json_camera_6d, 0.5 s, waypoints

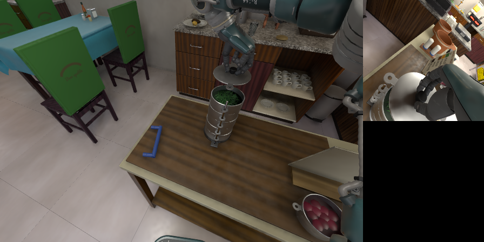R 169 -169 488, 0 65 76, 96 20 -17, 16, tips 15 31 125, 24 62 125, 6 62 125, -10 43 56, -22 42 51. Base. Head 7 49. Camera 602, 0 -66 -75
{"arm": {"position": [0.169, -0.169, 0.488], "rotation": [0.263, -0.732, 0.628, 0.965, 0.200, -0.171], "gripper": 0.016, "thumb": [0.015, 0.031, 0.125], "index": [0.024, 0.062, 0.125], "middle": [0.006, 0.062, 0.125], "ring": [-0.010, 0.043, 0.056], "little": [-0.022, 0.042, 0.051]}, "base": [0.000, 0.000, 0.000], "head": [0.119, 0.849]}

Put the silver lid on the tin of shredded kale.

{"arm": {"position": [0.176, -0.163, 0.486], "rotation": [0.296, -0.724, 0.623, 0.955, 0.225, -0.192], "gripper": 0.001, "thumb": [0.015, 0.047, 0.120], "index": [0.023, 0.054, 0.122], "middle": [0.006, 0.054, 0.122], "ring": [-0.010, 0.043, 0.056], "little": [-0.021, 0.042, 0.050]}, "base": [0.000, 0.000, 0.000], "head": [0.119, 0.849]}
